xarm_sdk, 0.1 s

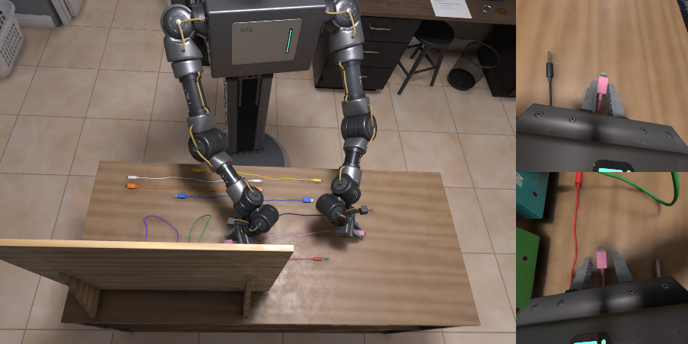R 625 -182 16, 5 -57 -82, -100 -9 0, 36. L 669 285 52, 27 63 -73, 92 -39 0, 17. Base. Camera 976 -223 1261, -44 14 -89, 17 98 7
right.set_servo_cartesian([624.8, -182.2, 15.6, 180.0, -35.1, -84.9])
right.set_gripper_position(281)
left.set_servo_cartesian([669.4, 285.3, 51.6, 179.8, -43.0, 67.4])
left.set_gripper_position(131)
base.move(0.0, 0.0, 0.0)

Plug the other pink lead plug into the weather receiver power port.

right.set_servo_cartesian([624.9, -182.1, 14.4, 180.0, -35.0, -84.9])
left.set_servo_cartesian([669.1, 285.4, 52.0, 179.8, -43.0, 67.4])
left.set_gripper_position(0)
